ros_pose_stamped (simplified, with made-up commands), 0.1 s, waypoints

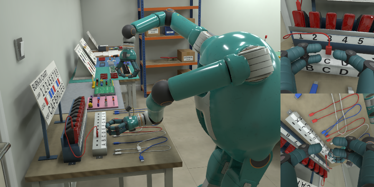R 423 -306 240, 10 15 -98, -86 50 -1, 19, tips 0 -18 129, 12 17 131, -12 18 131. L 547 -71 73, 99 10 -11, 10 -99 -1, 20, tips 0 19 130, 12 -18 130, -12 -18 131. Base. Camera 521 1140 587, -11 -95 -29, -99 12 -4
right_pose: {position: {x: 0.4234, y: -0.3060, z: 0.2401}, orientation: {x: -0.496, y: 0.863, z: 0.041, w: 0.083}}
right_gripper: {position: 0.0186}
right_thumb: {thumb_x: 0.0000, thumb_y: -0.0183, thumb_z: 0.1291}
right_index: {index_x: 0.0115, index_y: 0.0172, index_z: 0.1309}
right_middle: {middle_x: -0.0115, middle_y: 0.0177, middle_z: 0.1305}
left_pose: {position: {x: 0.5473, y: -0.0705, z: 0.0734}, orientation: {x: -0.743, y: -0.036, z: -0.667, w: 0.037}}
left_gripper: {position: 0.0196}
left_thumb: {thumb_x: 0.0000, thumb_y: 0.0188, thumb_z: 0.1296}
left_index: {index_x: 0.0115, index_y: -0.0179, index_z: 0.1302}
left_middle: {middle_x: -0.0115, middle_y: -0.0178, middle_z: 0.1305}
base: {forward: 0.0000, left: 0.0000, turn_left: 0.000}

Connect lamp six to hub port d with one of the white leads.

right_pose: {position: {x: 0.4236, y: -0.3058, z: 0.2405}, orientation: {x: -0.501, y: 0.861, z: 0.040, w: 0.083}}
right_gripper: {position: 0.0189}
right_thumb: {thumb_x: 0.0000, thumb_y: -0.0184, thumb_z: 0.1291}
right_index: {index_x: 0.0115, index_y: 0.0177, index_z: 0.1308}
right_middle: {middle_x: -0.0115, middle_y: 0.0182, middle_z: 0.1305}
left_pose: {position: {x: 0.5287, y: -0.0581, z: 0.0934}, orientation: {x: -0.740, y: -0.033, z: -0.670, w: 0.042}}
left_gripper: {position: 0.0205}
left_thumb: {thumb_x: 0.0000, thumb_y: 0.0200, thumb_z: 0.1296}
left_index: {index_x: 0.0115, index_y: -0.0175, index_z: 0.1305}
base: {forward: 0.0000, left: 0.0005, turn_left: 0.000}
